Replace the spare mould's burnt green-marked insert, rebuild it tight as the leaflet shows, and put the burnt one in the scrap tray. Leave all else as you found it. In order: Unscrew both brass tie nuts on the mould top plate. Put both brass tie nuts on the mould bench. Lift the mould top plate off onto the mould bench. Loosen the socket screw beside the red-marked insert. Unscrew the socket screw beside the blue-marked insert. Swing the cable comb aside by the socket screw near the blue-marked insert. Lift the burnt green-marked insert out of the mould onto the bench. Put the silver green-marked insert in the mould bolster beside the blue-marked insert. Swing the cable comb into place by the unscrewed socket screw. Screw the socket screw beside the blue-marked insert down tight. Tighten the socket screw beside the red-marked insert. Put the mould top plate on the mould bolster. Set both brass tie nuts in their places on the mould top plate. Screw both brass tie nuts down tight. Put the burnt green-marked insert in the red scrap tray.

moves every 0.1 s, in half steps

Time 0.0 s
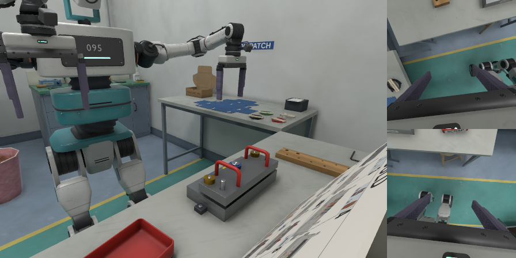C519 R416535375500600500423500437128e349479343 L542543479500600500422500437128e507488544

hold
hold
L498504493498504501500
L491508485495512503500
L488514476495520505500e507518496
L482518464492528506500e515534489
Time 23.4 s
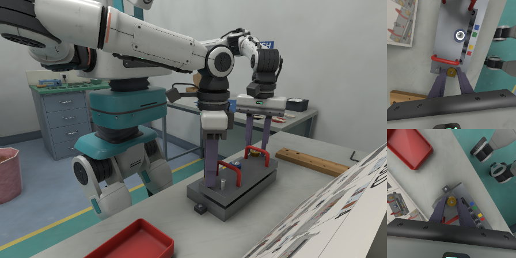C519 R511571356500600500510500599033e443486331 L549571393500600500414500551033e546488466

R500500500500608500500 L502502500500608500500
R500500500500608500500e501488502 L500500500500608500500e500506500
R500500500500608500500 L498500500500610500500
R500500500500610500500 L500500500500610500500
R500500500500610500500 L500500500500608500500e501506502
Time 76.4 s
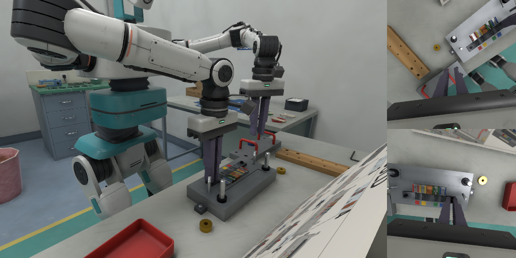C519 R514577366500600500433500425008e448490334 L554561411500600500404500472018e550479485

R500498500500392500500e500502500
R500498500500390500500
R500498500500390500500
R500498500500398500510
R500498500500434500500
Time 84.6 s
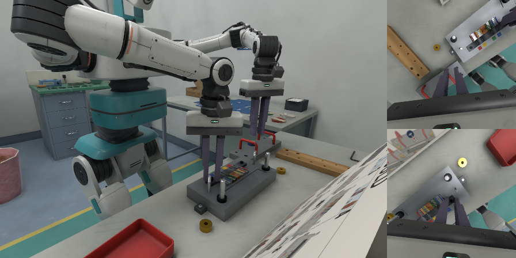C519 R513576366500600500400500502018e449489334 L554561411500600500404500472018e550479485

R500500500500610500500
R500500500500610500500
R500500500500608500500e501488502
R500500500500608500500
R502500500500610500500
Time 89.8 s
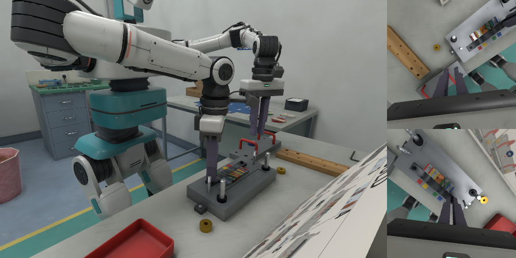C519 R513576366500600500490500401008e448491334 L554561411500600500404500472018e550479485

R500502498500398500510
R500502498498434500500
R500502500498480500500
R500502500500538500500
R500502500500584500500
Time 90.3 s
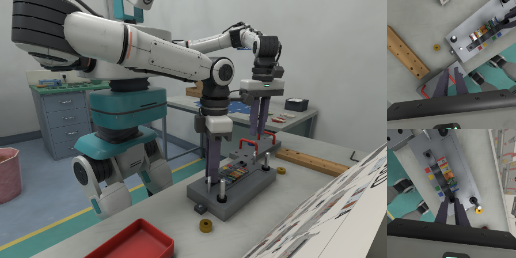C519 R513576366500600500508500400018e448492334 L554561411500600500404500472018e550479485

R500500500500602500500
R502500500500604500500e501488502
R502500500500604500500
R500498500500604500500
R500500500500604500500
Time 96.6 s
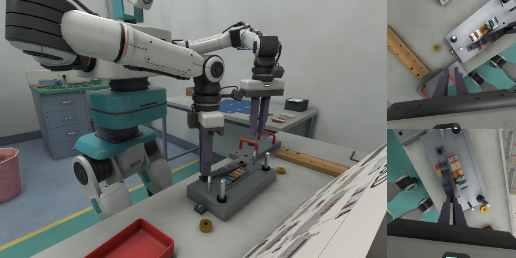C519 R509575371500600500521500402008e447491333 L554561411500600500404500472018e550479485

R497504505
R498506501500500500510
R500506502500498500509
R500502500500494500500
hold
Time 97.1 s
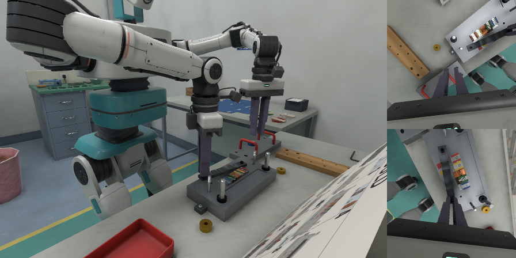C519 R509576373500600500523500403018e447492333 L554561411500600500404500472018e550479485

hold
hold
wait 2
R500492500e501488502
R500484500502504500515
R503482503505524497500
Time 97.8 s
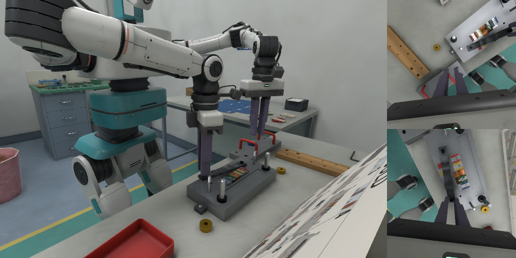C519 R509574373500600500523500403017e447490333 L554561411500600500404500472018e550479485

R508486500508548494500
R515488500515566491500
R518490501518578492500
R523494500520582495500
R525496500522580495500e482502491
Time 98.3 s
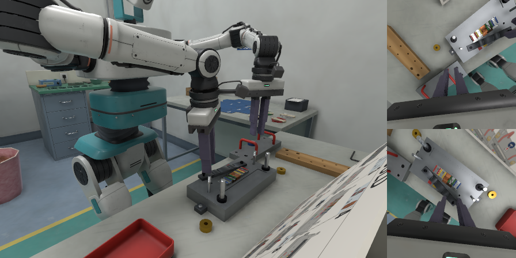C519 R513571373510599510462514409032e441491330 L554561411500600500404500472018e550479485

R523498498523580498500
R523498498527580499500
R525500498529578501500
R525500500530578504500
R525500500531578506500
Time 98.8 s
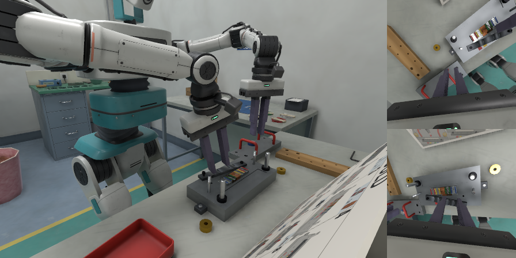C519 R520571372523595523411530465032e436494328 L554561411500600500404500472018e550479485

R523500498535576507500
R523500498537574509500e485510494
R523502500538574512500
R523504500540572512500
R519508499540570512500
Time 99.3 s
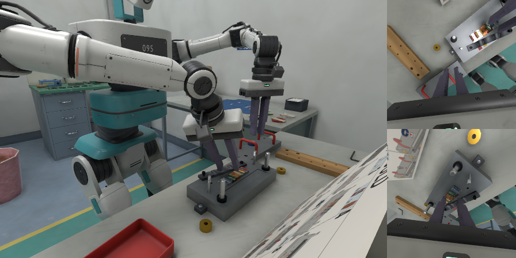C519 R526571372535587535411519542032e432498326 L554561411500600500404500472018e550479485

R515510500536560513500
R508512502530546512500
R504516499517526506500
R502518500506508501500
R500516500
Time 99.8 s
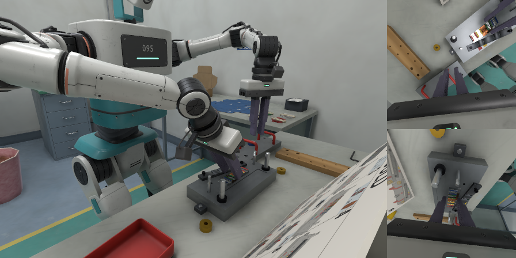C519 R528575372541582540431499573032e430502326 L554561411500600500404500472018e550479485

R500512500500500500468
R500508500
R500506500
hold
hold
hold
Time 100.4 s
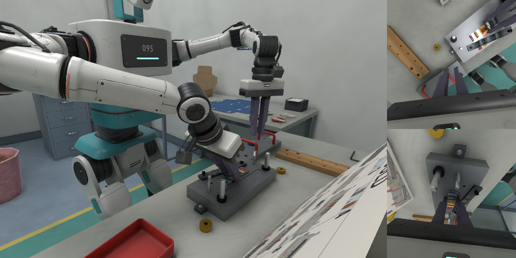C519 R528577372541582540431499573025e430503326 L554561411500600500404500472018e550479485

hold
R500500500
R500494500
R500486500
R500476500
R500466500e497478497 Le500500500
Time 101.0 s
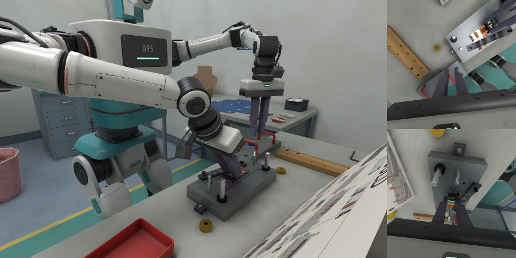C519 R528573372541582540431499573025e430502325 L554561411500600500404500472018e550479484

R497456497
R480444489
R460438477
R438450461
R422468451
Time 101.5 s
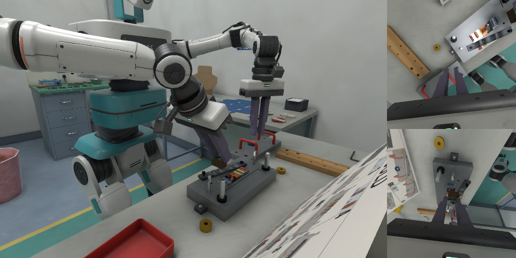C519 R518560365542582539431500573025e419495323 L554561411500600500404500472018e550479485

R413478447
R411488446
R414512447
R422540451501498502500
R441570464
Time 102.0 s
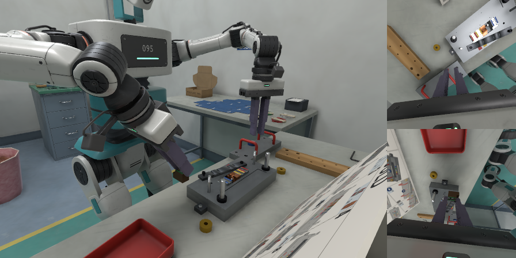C519 R495563352541582541431499572025e394498324 L554561411500600500404500472018e550479485

R461586475e476516504
R479582486e491512502
R493564494
R498544500
R500524500
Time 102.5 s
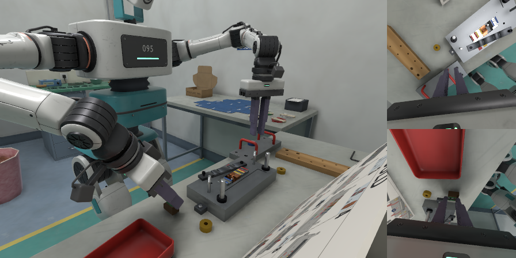C519 R491581350541582541431499572025e392502324 L554561411500600500404500472018e550479485

R500510500
R500506500500500500512
R500502500499498498500
R500500500499496498500
hold
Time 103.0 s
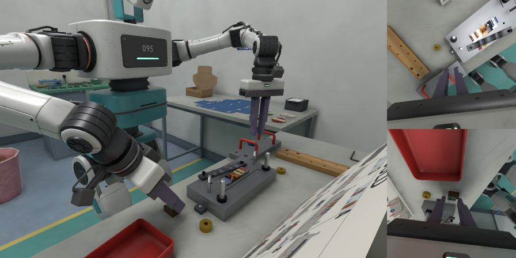C519 R491582349541582541430500571037e392503324 L554561411500600500404500472018e550479485

hold
hold
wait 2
R500492500
R500480500500500500507
R500456500
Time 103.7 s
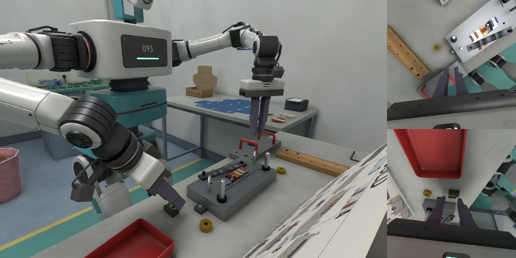C519 R491579349541582541430500571037e392502324 L554561411500600500404500472018e550479485

R500432498
R498412491
R497404481
R497414456
R495434431500502502500
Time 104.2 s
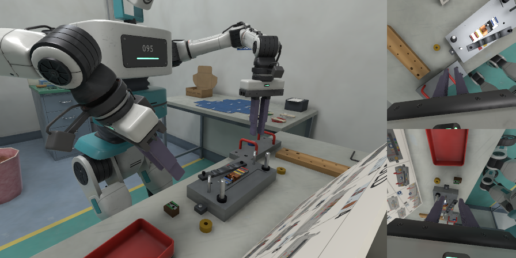C519 R490556342541582540430500571044e388498325 L554561411500600500404500472018e550479485

R492468411499514506500e504486501
R491500399498530514500e504490499
R490524392497550520500e502492500
R490538392494568523500e500496500
R490540392493576521500
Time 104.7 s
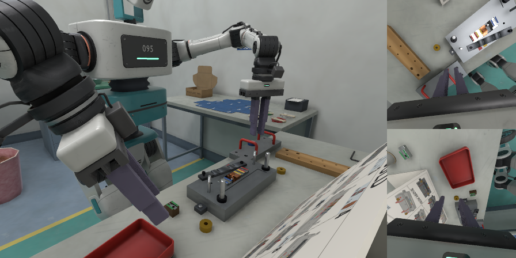C519 R487559314541589520467494594044e389495325 L554561411500600500404500472018e550479485

R490540394492578516500
R490540392491580510500
R490540394491580504500
R490538394490578498500
R491536397492576492500
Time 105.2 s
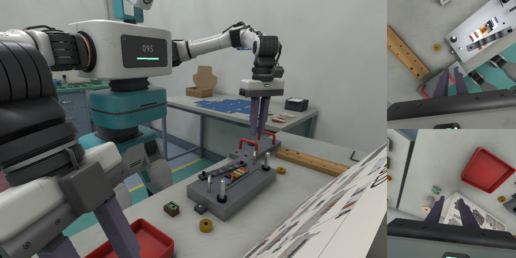C519 R484569285537591484540499591044e390496324 L554561411500600500404500472018e550479485

R491528413492564490500
R494522436492548490500
R499512465493526494500
hold
hold
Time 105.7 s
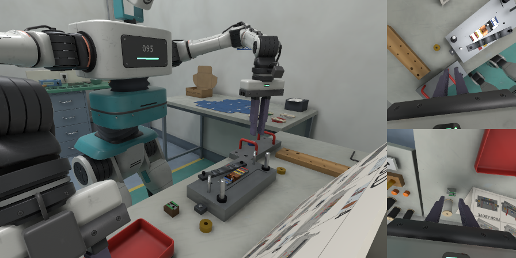C519 R483573273535588469566500576044e392498324 L554561411500600500404500472018e550479485

R498500501500500500500
R500502500e500492500 Le500500500
R507514496
R513524491500498500500
R513532491
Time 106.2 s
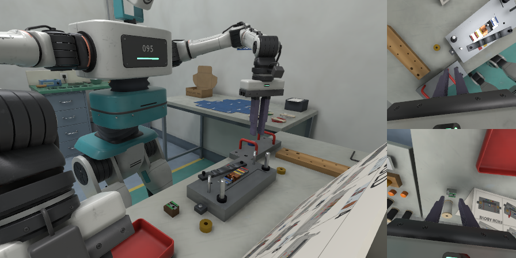C519 R484577272536588470565500576044e394498324 L554561411500600500404500472018e550479485

R512528493500498500500
R507524496
R502520499500500500460
R500514500500500500460
R500508500500500500460
